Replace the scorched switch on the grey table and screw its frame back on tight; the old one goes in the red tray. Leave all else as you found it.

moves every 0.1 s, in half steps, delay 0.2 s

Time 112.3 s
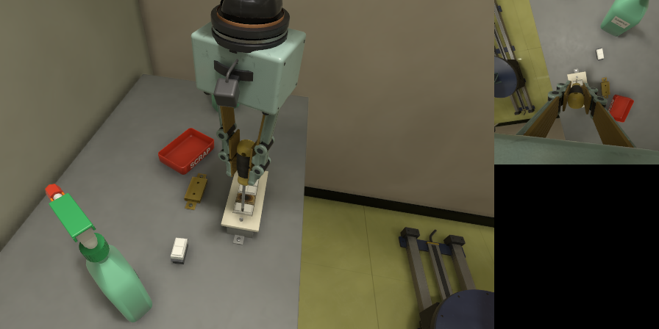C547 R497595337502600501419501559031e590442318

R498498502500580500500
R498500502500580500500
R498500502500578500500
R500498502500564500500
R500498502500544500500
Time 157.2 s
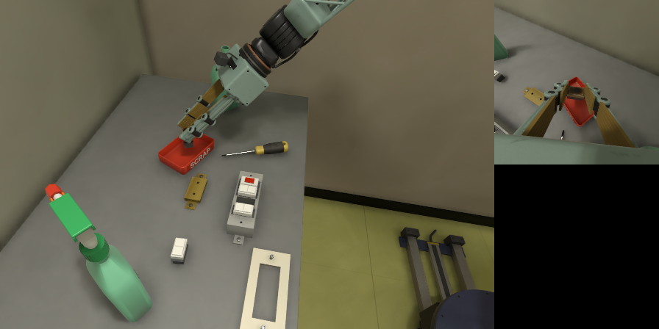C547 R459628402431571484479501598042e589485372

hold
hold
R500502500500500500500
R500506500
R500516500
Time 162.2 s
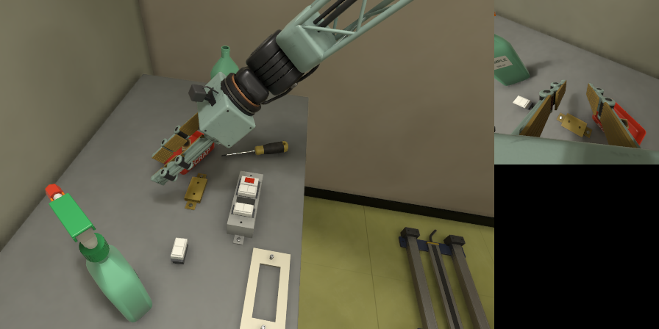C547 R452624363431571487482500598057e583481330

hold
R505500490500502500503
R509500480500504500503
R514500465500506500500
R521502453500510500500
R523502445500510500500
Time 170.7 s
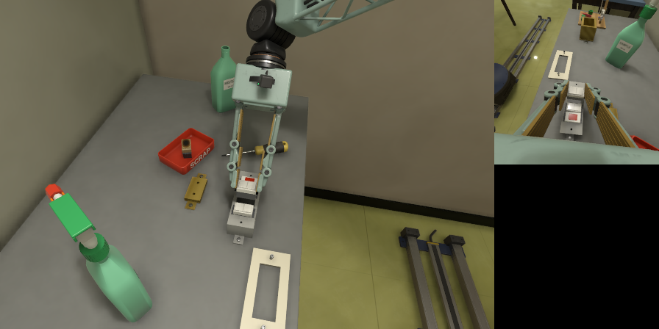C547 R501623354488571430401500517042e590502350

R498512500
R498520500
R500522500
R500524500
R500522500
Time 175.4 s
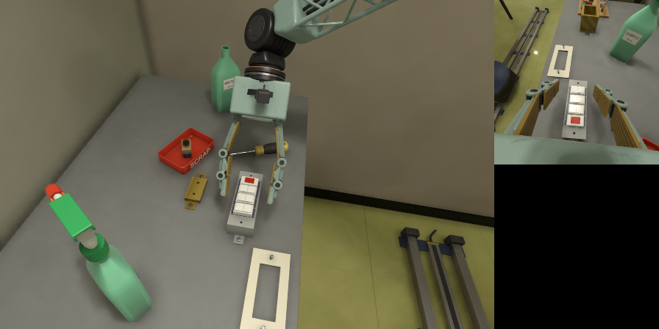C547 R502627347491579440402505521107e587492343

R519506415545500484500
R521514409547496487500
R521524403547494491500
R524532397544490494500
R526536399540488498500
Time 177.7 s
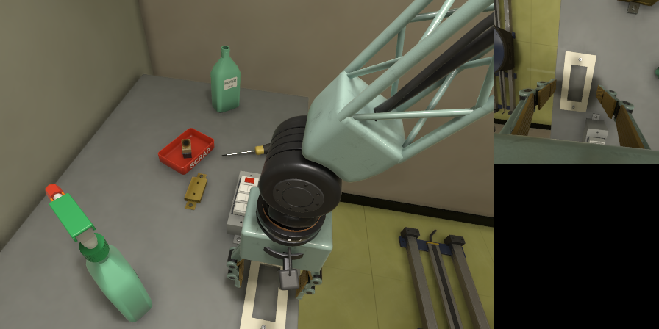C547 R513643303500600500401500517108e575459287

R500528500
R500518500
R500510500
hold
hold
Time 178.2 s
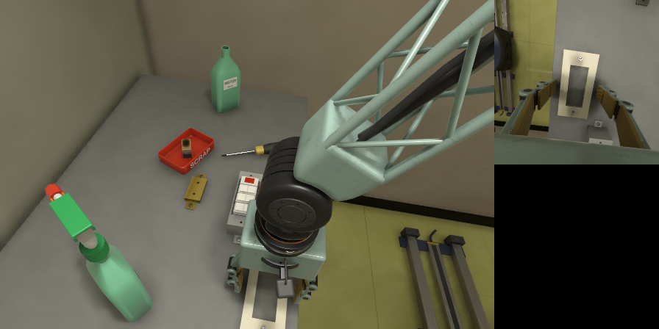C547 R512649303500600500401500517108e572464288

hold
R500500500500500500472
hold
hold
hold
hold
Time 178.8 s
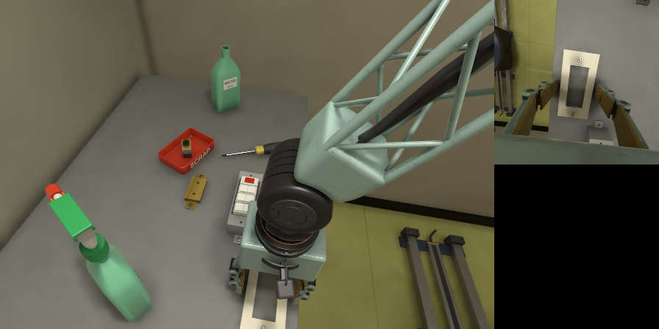C547 R512649303500600500401500517088e572464288

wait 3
R500496500
R500492502
R506484502
R514478503
R538468508
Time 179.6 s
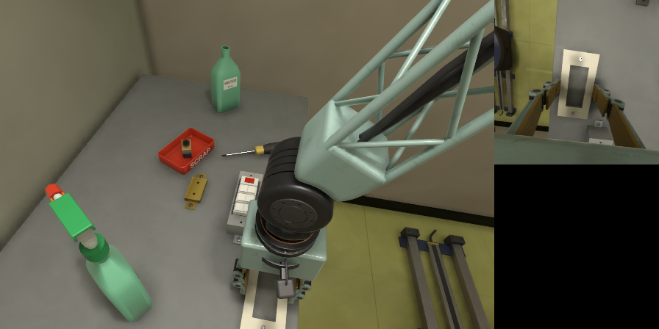C547 R513648304500600500401500517085e573463288

R561462517
R572450536
R573442554498500496500
R554438575
R529438590
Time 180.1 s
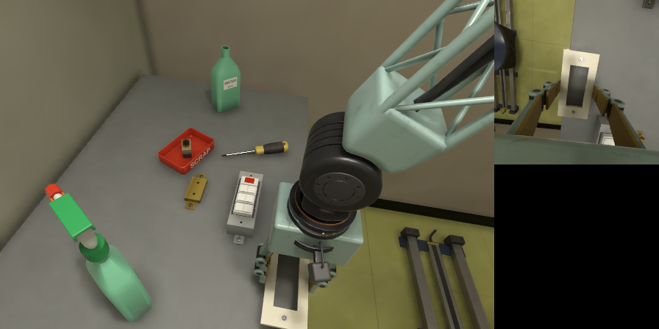C547 R526638309498600501401498516085e583448294

R499448600
R472458605
R448474603
R433488594
R417508584
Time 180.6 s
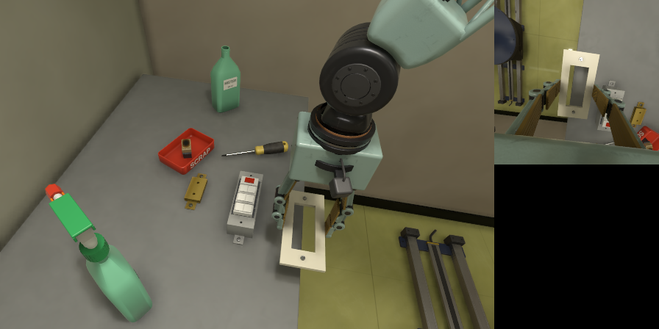C547 R528624334501600498401501516085e591445309

R410520573
R411532557
R424536540
R447530525
R469522512
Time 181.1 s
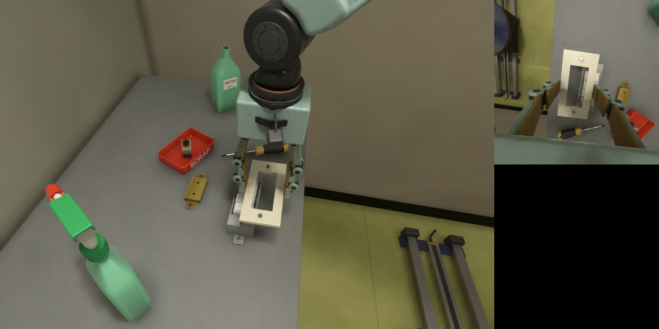C547 R507627354503600498401503516085e582466317

hold
R496502498
hold
hold
hold
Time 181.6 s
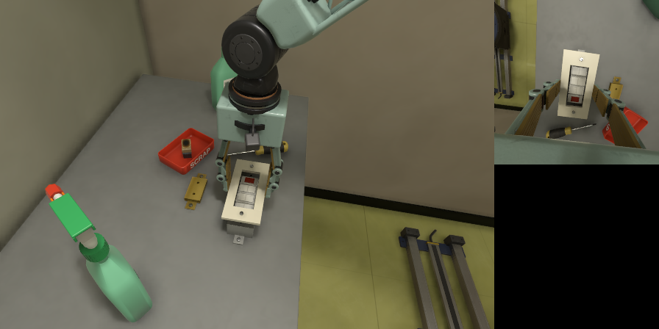C547 R501631356500600500401500517085e581469317

hold
R500502500
R500504502
R500506502
R500508502
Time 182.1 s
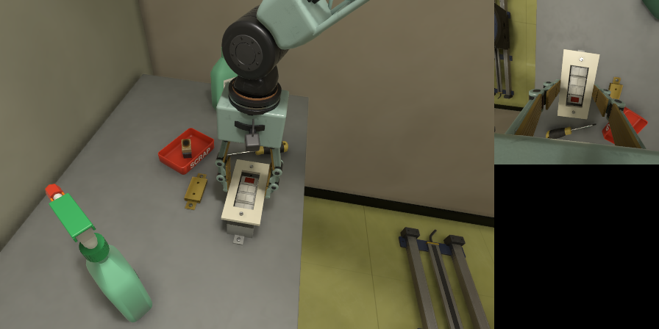C547 R501631356501600500401501516085e581469317

R500512502
R500512500
R500510500
R502506500
R500504500
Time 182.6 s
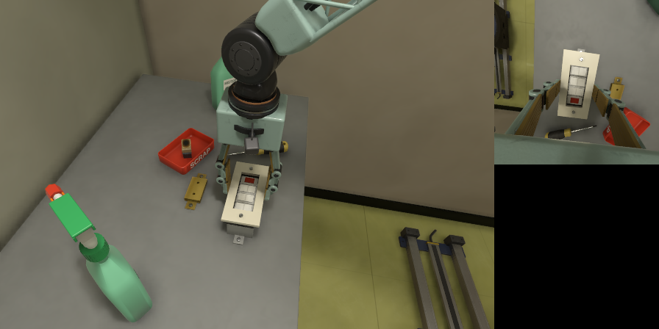C547 R501634356501600500401501517085e580471318

hold
hold
hold
R502502500
R502504500
R500506500
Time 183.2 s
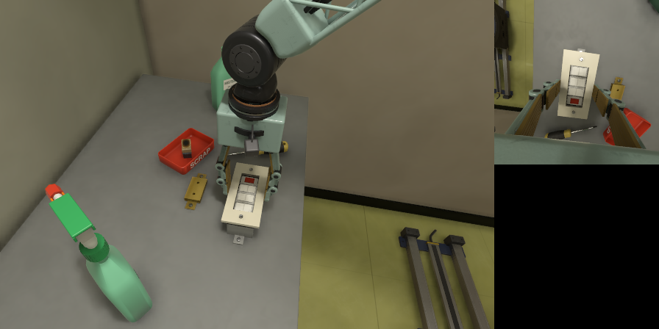C547 R501635356501600500401501516085e580472318

R500506500
R500506500
R500504500
hold
hold
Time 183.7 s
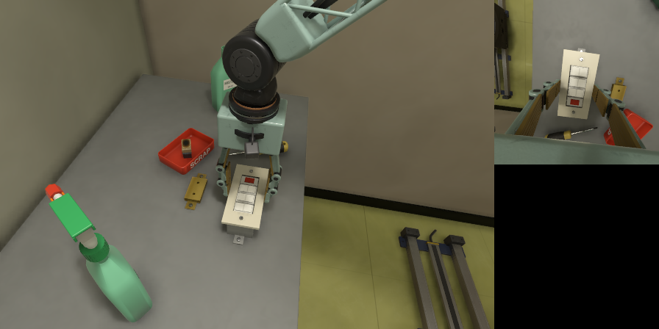C547 R501636356500600500401500517085e580473318

hold
R500502500
R500504498
R500506498
R498506500
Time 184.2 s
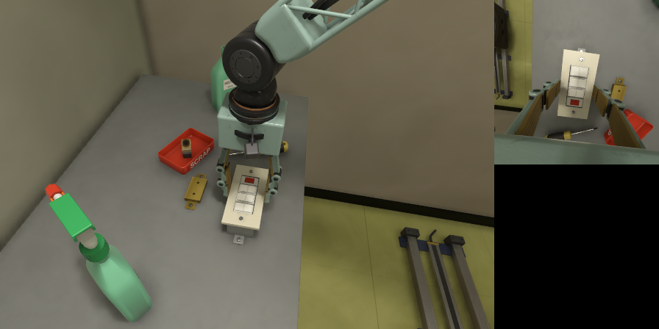C547 R501637356500600500401500517085e579473318

R500508500
R500508500
hold
hold
R500504500500500500500
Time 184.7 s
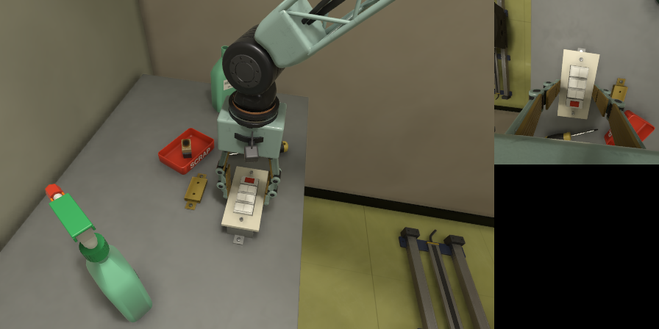C547 R501638356500600500401500516085e579474318

hold
hold
R500502500
R500500500500500500520
hold
hold
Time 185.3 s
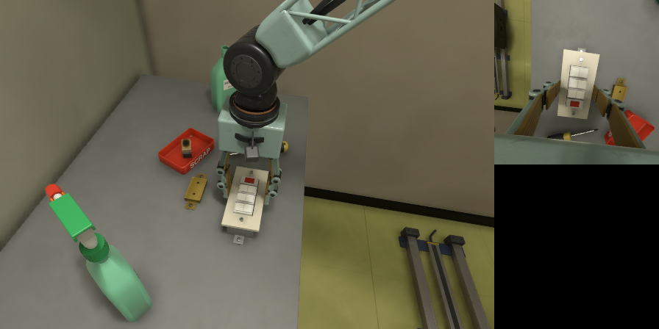C547 R501638356500600500401500517085e579474318

hold
hold
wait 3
R500490500
R500478500
R502462504498502502500
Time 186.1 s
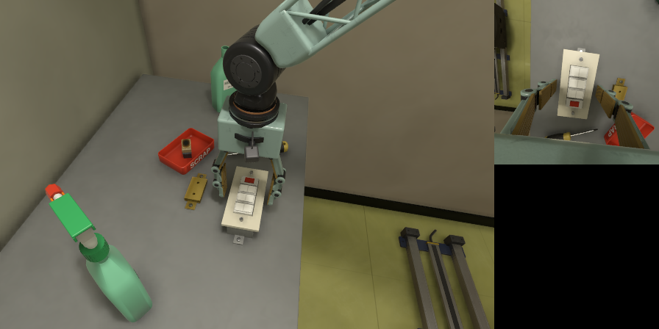C547 R501638356500600500401500516105e579473318

R503456510494506506460
R509462523485512513460
R514472533479516519460
R518482541475518523460
R518488543473520525460
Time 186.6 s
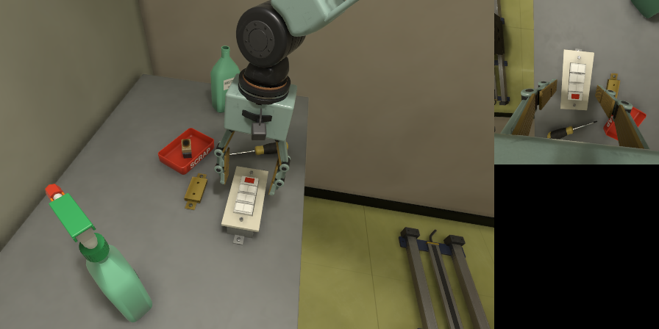C547 R502628360491599492403493524092e586465324

R515492547473522525500
R517494547473522525500
R518496545473520527500
R518498545473522527500
R517500547470522528500
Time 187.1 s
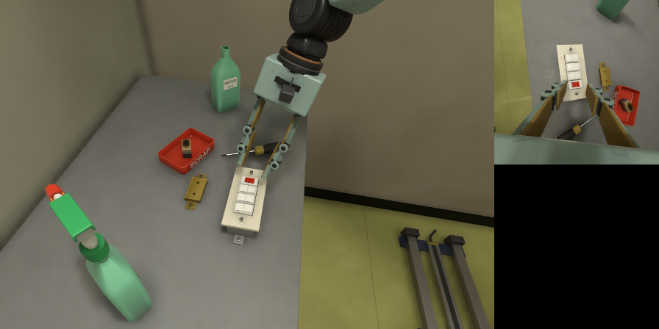C547 R507625372467591475413481545052e599464342

R517502549470524530500
R521506553468526532500
R523506555466528534500
R525508561462530538500
R527512564460534542500
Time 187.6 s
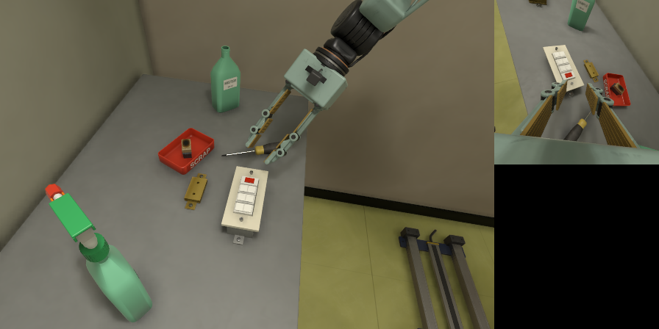C547 R512626385439570464432477569052e613473362

R526518568457536546500
R524522569455538548500
R524530565455538548500
R523534555460536544500
R518532541470530534500
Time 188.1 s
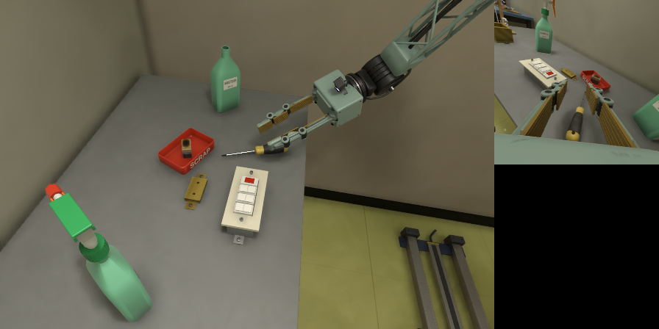C547 R518630402409529469465489593052e625501383

R511526525481520525500
R503512510489512515500
R502508504
hold
hold
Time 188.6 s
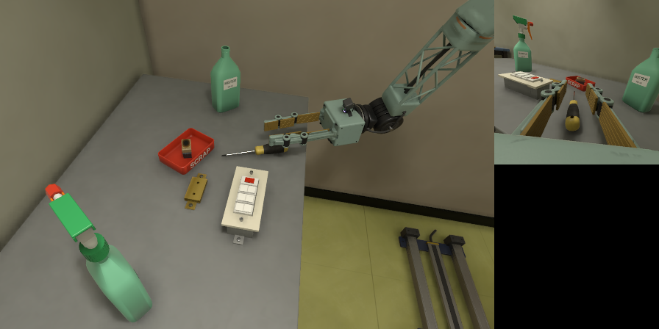C547 R521635408402507481481500598052e627520387

hold
hold
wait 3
R498510500
R496524498500498500500
R492542498
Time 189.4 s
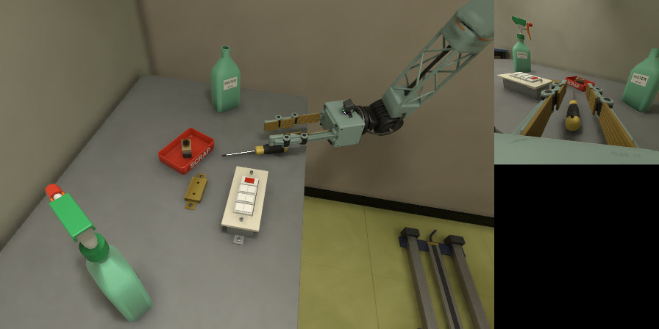C547 R521636408402507482482500598052e627520387

R490554497500498500500
R490552497500498500500
R494544500
R498528500
R500516500
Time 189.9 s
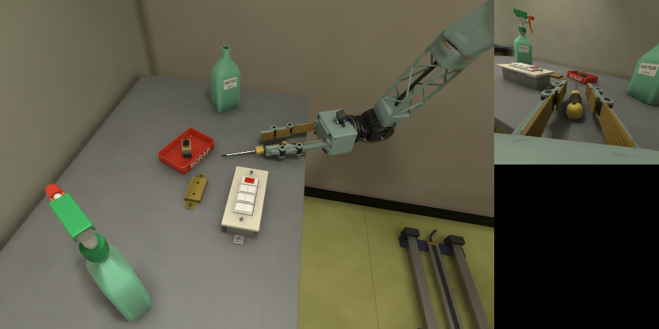C547 R519647408403507478478500598052e626534387

hold
hold
hold
hold
hold
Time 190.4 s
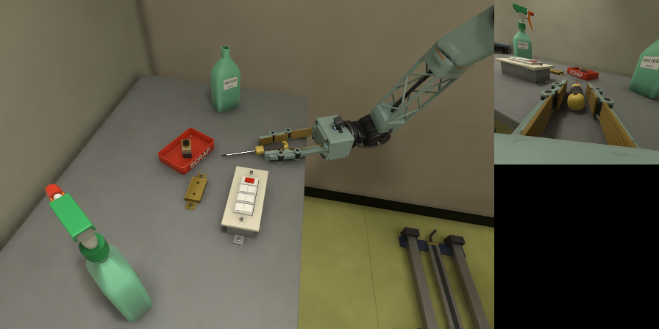C547 R518650408402507479479500598052e626536387

hold
R500500500500500500460
R500500500500500500460
R500500500500500500460
R500500500500500500460
R500500500500500500468
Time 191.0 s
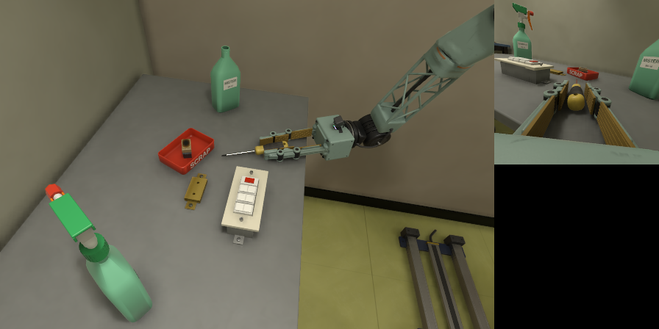C547 R518650408402507479479500598032e626536387

hold
hold
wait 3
R500494500504498498500
R500484500510496497500
R500466502524492493500
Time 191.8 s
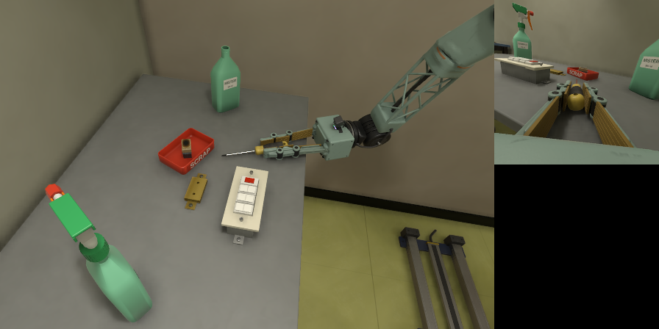C547 R518650408402507479479500598031e626535387

R498454504541486488500
R496446502555480485500
R494444500563474483500
R492444498565470486500
R492448498567468488500
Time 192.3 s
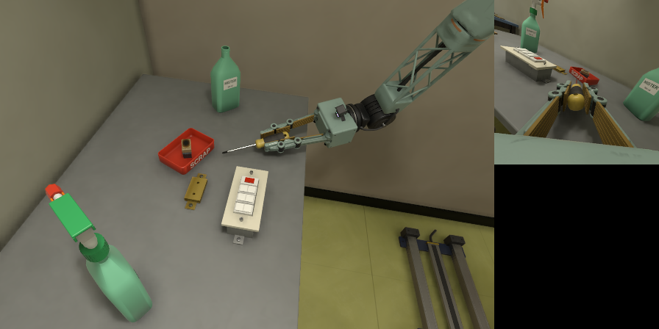C547 R518640408406522474468469589031e626512386

R492452496565468492500
R492454492563466491500
R493456490562464493500
R491458489562462495500
R491460487560460497500
